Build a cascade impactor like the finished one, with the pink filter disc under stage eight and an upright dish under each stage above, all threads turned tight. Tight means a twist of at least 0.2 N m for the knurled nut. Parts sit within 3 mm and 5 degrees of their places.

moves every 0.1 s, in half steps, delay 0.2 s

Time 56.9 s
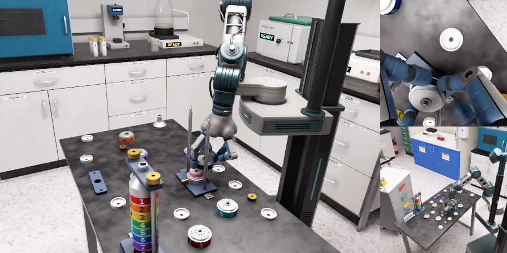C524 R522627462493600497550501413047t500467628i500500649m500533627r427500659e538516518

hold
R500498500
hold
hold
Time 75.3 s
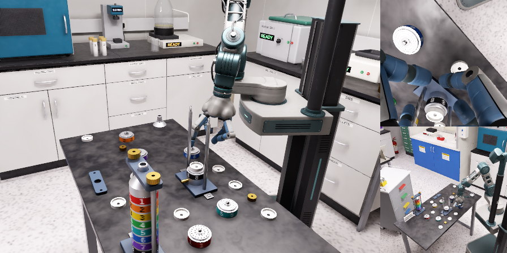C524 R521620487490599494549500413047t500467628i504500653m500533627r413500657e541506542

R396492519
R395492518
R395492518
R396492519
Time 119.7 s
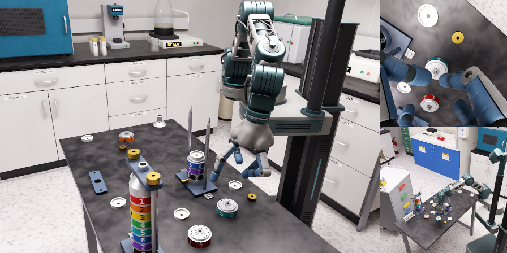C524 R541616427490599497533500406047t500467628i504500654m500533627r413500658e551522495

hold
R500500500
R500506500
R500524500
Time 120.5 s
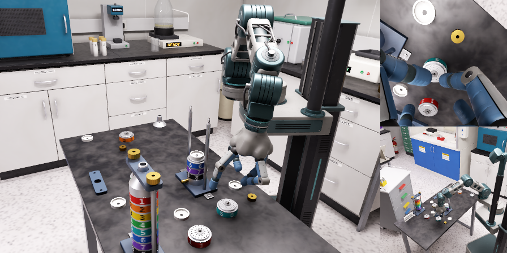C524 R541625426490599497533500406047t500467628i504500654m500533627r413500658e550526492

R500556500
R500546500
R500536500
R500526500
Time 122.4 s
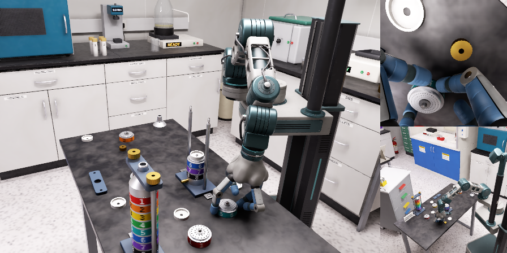C524 R541641426490599496533500406047t500467628i498500648m500533627r423500659e550533486

Rr509500500
Ri498500499r510500500
Ri495500497r511500500
hold
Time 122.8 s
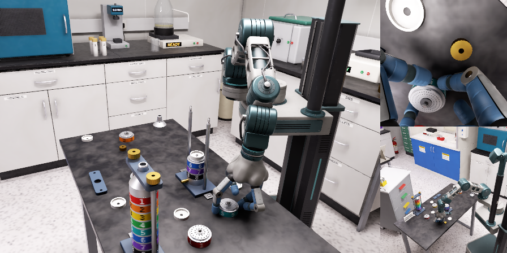C524 R541641426490599496533500406047t500467628i501500650m500533627r428500658e550533486

R500496500i497500498r506500499
R500488500i494500496r508500500
R501472502i492500493r510500500
R502456509i489500492r514500501
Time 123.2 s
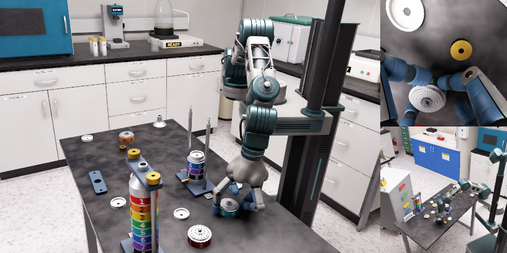C524 R541641426490599496533500406047t500467628i501500651m500533627r429500658e550533487

R505442525500498500500i488500491r515500501
R509436545500496500500
R515438571502492499500i488500491
R516446591502490499500
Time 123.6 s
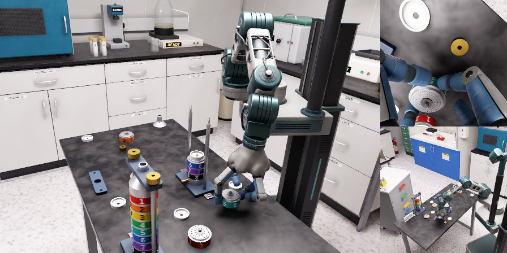C524 R542631430490599496534499406047t500467628i500500650m500533627r429500658e550525494

R510448599502490499500
R499446598503490497500
R475446589503488497500
R449448577503488497500
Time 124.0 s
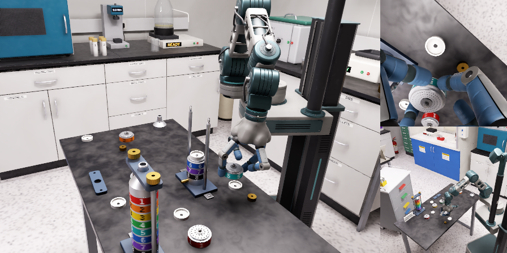C524 R544619448491599495541499409047t500467628i500500649m500533627r429500658e549512514

R425454557503490497500
R413468534502492499500
R416496503
R431518483503498500500
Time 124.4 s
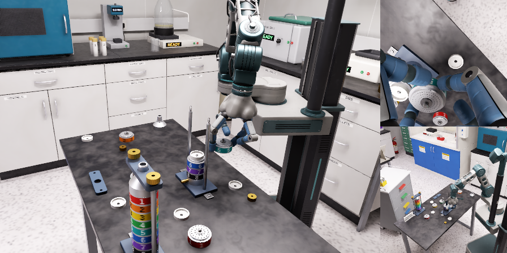C524 R533608463493600495548499412047t500467628i500500649m500533627r429500658e543507529

R451522479e478524471
R470516483
R486506493
hold
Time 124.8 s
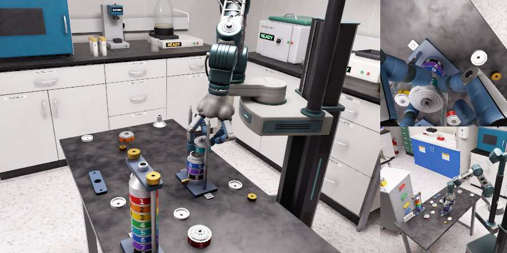C524 R519611460494600496549500413047t500467628i500500649m500533627r429500658e538511524

hold
R501500502498500501500
hold
hold
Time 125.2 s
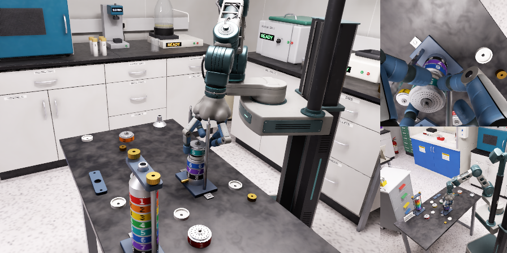C524 R518612460493600496549500413047t500467628i500500649m500533627r429500658e538512523

R498506501
R497514500499500498500
R497518500
R498516501
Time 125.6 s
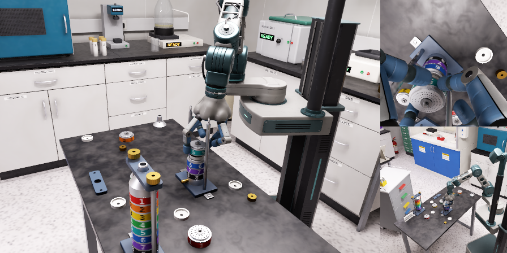C524 R518613460493600496549500413047t500467628i500500649m500533627r429500658e538512523

R501514502
R502512499
R502512499
R500510500
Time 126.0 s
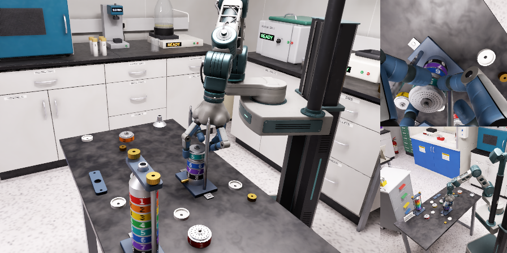C524 R518616460493600495549499413047t500467628i500500649m500533627r429500658e538513522

R500506500
R500504500
hold
hold
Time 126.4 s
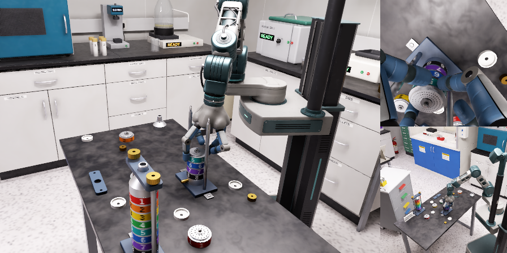C524 R518618460494600495549499413047t500467628i500500649m500533627r429500658e537514521

hold
Ri509500506r496500501
Ri512500507r497500501
Ri513500507r497500501
Ri509500505r496500500
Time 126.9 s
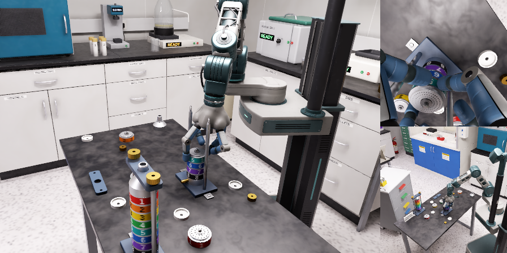C524 R518618460493600495549499413047t500467628i502500651m500533627r427500658e537514521

Ri502500502r494500500
Ri498500501r493500499
Rr493500499
Rr494500499
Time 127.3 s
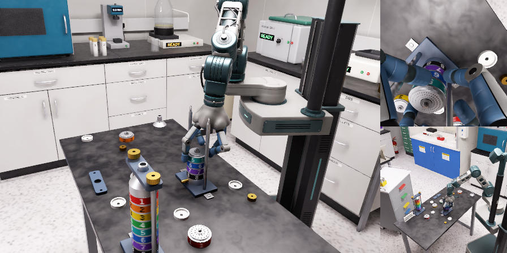C524 R518619460493600495549499413047t500467628i512500657m500533627r422500659e537514521

Rr495500500
Rr496500500
Rr497500500
hold
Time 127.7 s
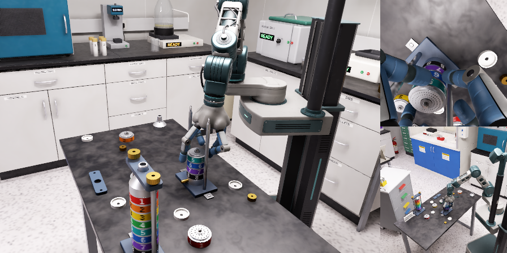C524 R518619460493600495549499413047t500467628i510500657m500533627r414500658e537514521

R500496500
R500484500
R501468502
R505456503
R511454507
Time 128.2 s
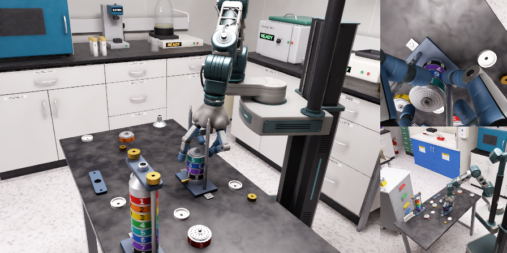C524 R518616459493600495549499413047t500467628i510500657m500533627r413500658e538512522

R527462517
R545472525
R568478531
R583488530501500502500
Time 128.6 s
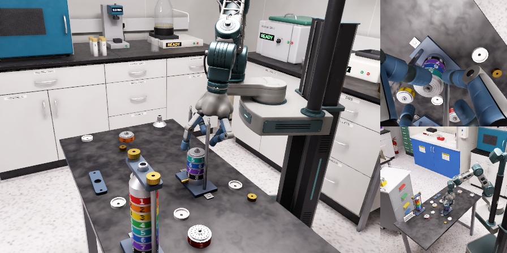C524 R522608462493600495549499413047t500467628i510500657m500533627r412500658e541508529

R582516507500500506500
R574546479496500508500
R563564463496500508500
R550564463496500508500
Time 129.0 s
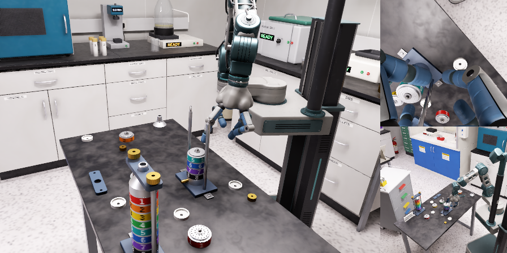C524 R539608465490599494549499413047t500467628i510500657m500533627r413500658e548507529

R537550469496500508500
R525534477497500505500
R514518488
hold
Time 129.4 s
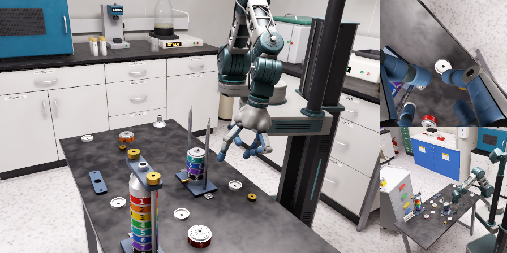C524 R549620458484598492549501413047t500467628i510500657m500533627r413500658e554511518

hold
hold
Ri491500495r503500500
Ri491500494
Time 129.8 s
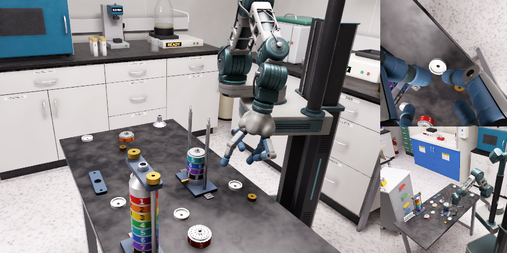C524 R550622457484598491549500413047t500467628i510500657m500533627r413500658e554511517

Ri492500495r503500500
Ri495500495r504500500
Ri495500496r504500500
Ri496500496r504500500
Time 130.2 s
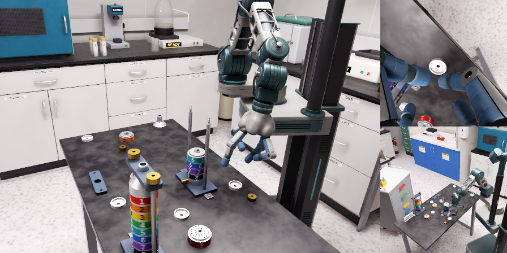C524 R549622457484598491549500413047t500467628i501500651m500533627r416500658e554511517

Ri497500497r505500500
Rr505500500
Rr505500500
Rr505500500
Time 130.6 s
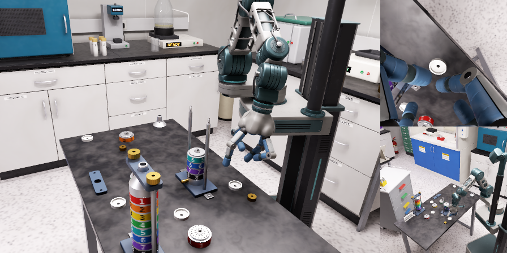C524 R549622457484598491549500413047t500467628i497500647m500533627r422500658e554511517

hold
hold
R500524500
R500550500
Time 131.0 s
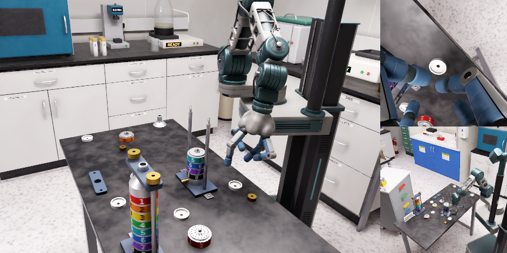C524 R549622457484598491549500413047t500467628i496500647m500533627r427500658e554511517

R500566500
R500566500
R500558500
R500546500
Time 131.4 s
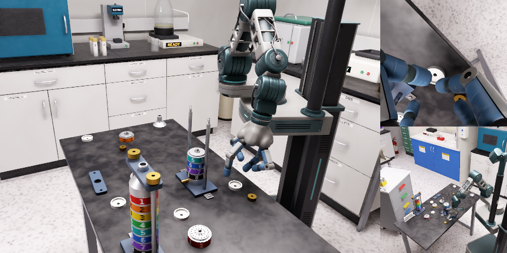C524 R549634457484598492549501413047t500467628i496500647m500533627r427500658e555517510

R500534500
R501522502
R501510502
hold
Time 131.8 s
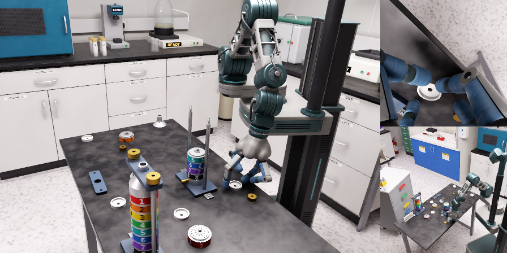C524 R549642457484598491549500413047t500467628i496500647m500533627r427500658e556521506

hold
Rr506500501
Rr508500501
hold
Rr508500501
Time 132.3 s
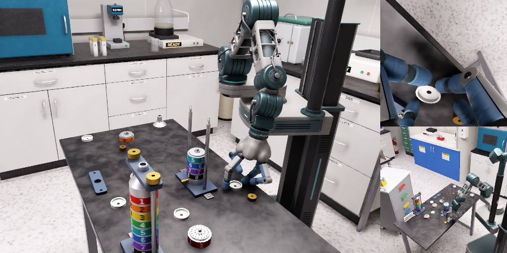C524 R550642457484598491549500413047t500467628i496500647m500533627r429500658e556521506

Rr508500500
Rr508500500
Rr508500500
Rr508500500
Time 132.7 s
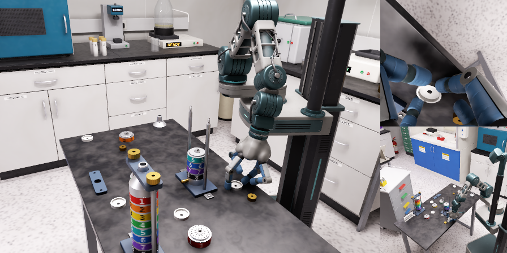C524 R550642457484598491549500413047t500467628i496500647m500533627r439500659e556521506

hold
R500502500i499500499r507500500
Ri498500498
Ri497500497
Ri496500497
R500500500i495500497
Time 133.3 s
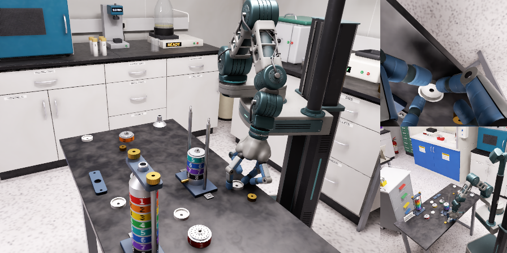C524 R549642457484598491549500413047t500467628i497500647m500533627r442500659e556521505

R500496500
R500492500
R500486500
R498474501
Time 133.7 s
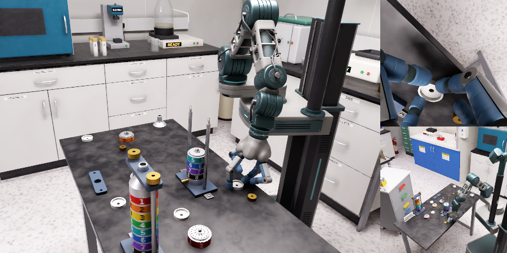C524 R550642457484598491549500413047t500467628i496500647m500533627r442500659e556520506

R498460501e492484531
R491444505
R481430508
R463422512
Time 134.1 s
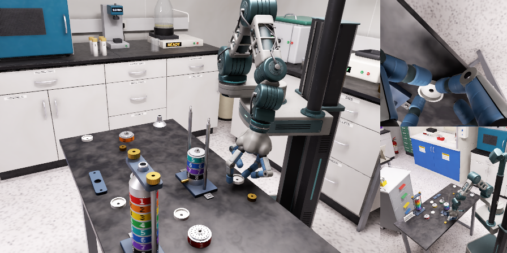C524 R549633457484598491549500413047t500467628i496500647m500533627r442500659e554517512

R447420518
R438420523
R437420524
R433428517
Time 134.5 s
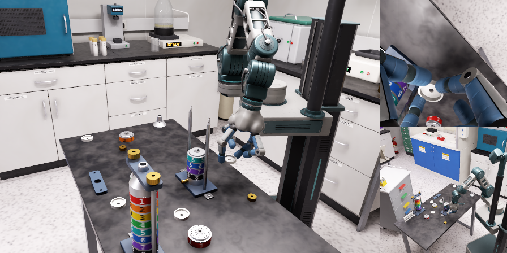C524 R539616461484598491549500413047t500467628i496500647m500533627r442500659e549509525

R428442508
R431476493
R439508478
R454520476
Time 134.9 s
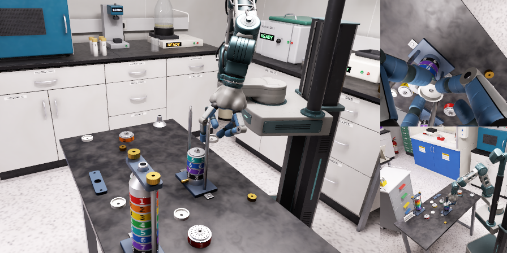C524 R524605463484598491549500413047t500467628i496500647m500533627r442500659e544507531

R469516482
R485508492
hold
hold
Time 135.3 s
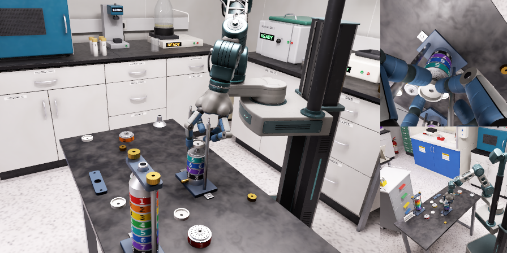C524 R517608459484598492549500413047t500467628i496500647m500533627r442500659e541509526

hold
hold
R501506502498500501500
R501512502498500504500
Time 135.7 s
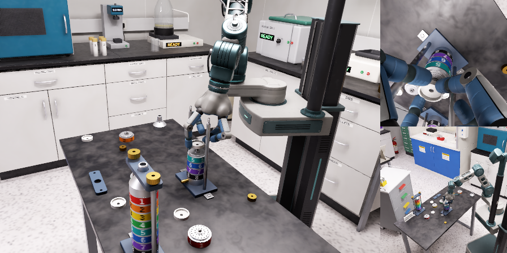C524 R517608459484598491549500413047t500467628i496500647m500533627r442500659e541509526

R501516502
R500514500498500501500
R500512500
R501510502
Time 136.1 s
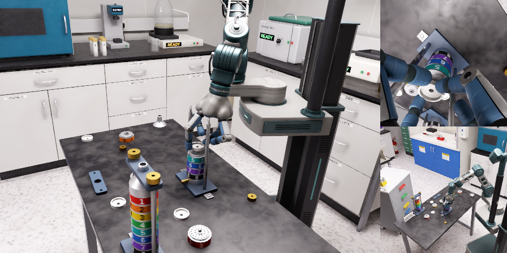C524 R517611459482598490549500413047t500467628i496500647m500533627r442500659e542510525

R501508502
R500506500
hold
hold
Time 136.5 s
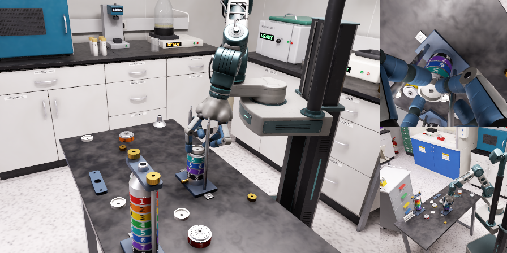C524 R517613459482598490549500413047t500467628i496500647m500533627r442500659e542510525

Ri505500503r492500500
Ri506500504
Ri506500504r492500500
Rr492500499
Ri501500502r492500499
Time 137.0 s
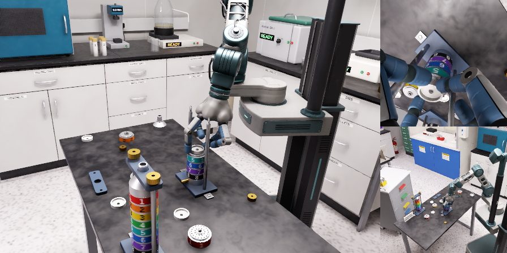C524 R517613459482598490549500413047t500467628i500500649m500533627r436500660e542510525

Rr492500499
Ri500500501r494500499
Ri501500502r495500499
Ri502500502r496500500
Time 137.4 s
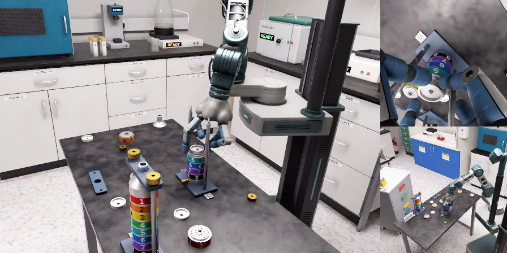C524 R517613459482598490549500413047t500467628i502500651m500533627r427500659e541510525

Rr497500500
Rr497500500
Rr497500500
hold
Rr497500500
Rr497500500
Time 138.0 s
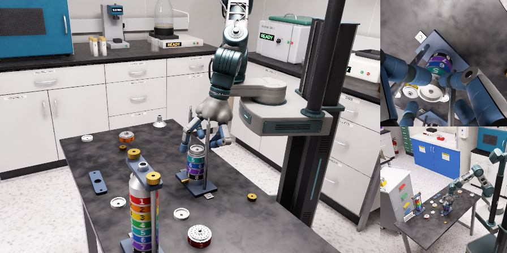C524 R517613459482598490549500413047t500467628i503500653m500533627r420500658e541510525

Rr497500500
Rr497500500
Rr497500500
Rr497500500
Rr497500499
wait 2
R507486505r499500500
R517472511
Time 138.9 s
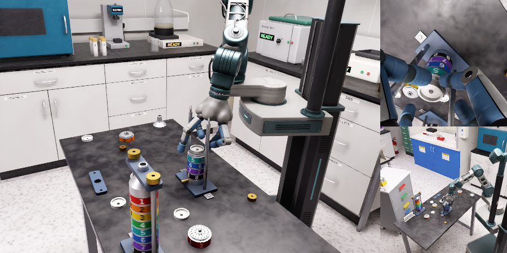C524 R517613459482598490549500413047t500467628i503500653m500533627r414500657e541510525

R540474529
R556484547502500499500
R548496569503500495500
R529508588505500491500
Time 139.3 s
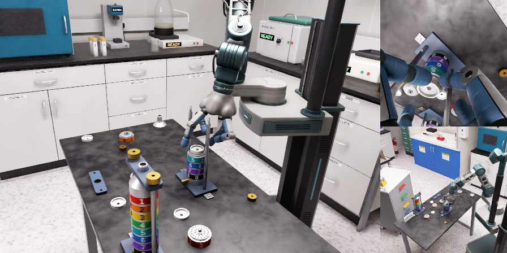C524 R523609463482598490549500413047t500467628i503500653m500533627r413500657e545507532

R504514588507500489500
R483514577508498491500
R449516561505496493500
R419518547503496495500
